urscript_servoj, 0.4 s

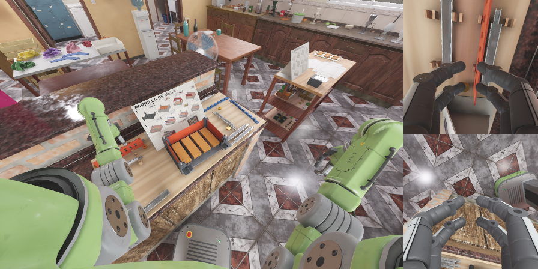R joints 36 -6 91 31 113 156 -84, 440 -459 1113, 0 0 -100, -94 33 0, 16, tips 18 -16 147, 18 16 147, -18 16 147, -18 -16 147. L joints 42 9 64 38 59 -146 -109, 449 527 1054, 0 -1 -100, 59 81 -1, 15, tips 18 16 146, 18 -16 147, -18 -16 146, -18 16 146. Torso joints 823. Base. Camera 109 13 1664, 62 11 -78, 17 -99 0
servoj([0.6342, -0.1033, 1.5880, 0.5406, 1.9697, 2.7314, -1.4677]) # right
rq_move(223) # right
set_thumb([0.018, -0.016, 0.147]) # right
set_index([0.018, 0.016, 0.147]) # right
set_middle([-0.018, 0.016, 0.147]) # right
set_ring([-0.018, -0.016, 0.147]) # right
servoj([0.7333, 0.1540, 1.1195, 0.6707, 1.0216, -2.5443, -1.9107]) # left
rq_move(224) # left
set_thumb([0.018, 0.016, 0.146]) # left
set_index([0.018, -0.016, 0.147]) # left
set_middle([-0.018, -0.016, 0.146]) # left
set_ring([-0.018, 0.016, 0.146]) # left
set_torso([0.823])
set_base([0.000, 0.000, 0.0000])

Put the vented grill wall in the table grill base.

servoj([0.6343, -0.1025, 1.5864, 0.5410, 1.9698, 2.7305, -1.4675]) # right
servoj([0.7955, 0.2305, 0.9742, 0.7170, 0.9614, -2.4688, -2.1056]) # left
set_thumb([0.018, 0.016, 0.147]) # left
